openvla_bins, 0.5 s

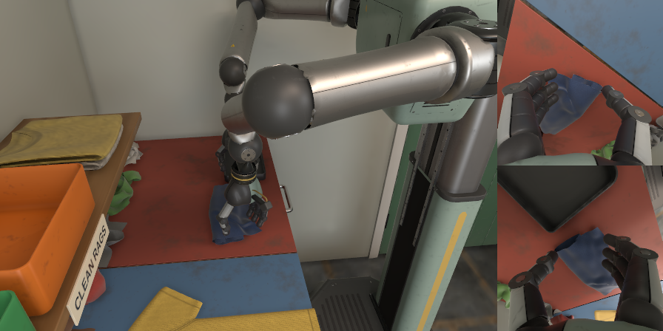R -40 17 1143, -5 86 50, 88 27 -39, 71, tips 0 -45 145, 23 43 147, 0 43 147, -23 44 147. L -20 149 946, -5 82 57, -81 30 -51, 70, tips 0 45 145, 23 -43 147, 0 -43 147, -23 -43 147. Base. Camera 1511, -3 -84 -54

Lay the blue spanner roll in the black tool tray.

119 132 129 132 91 98 169 128 124 128 128 132 128 128 132 128 128 132 128 118 130 131 125 168 148 168 128 131 128 128 125 128 128 125 128 128 125 128 128 128 128
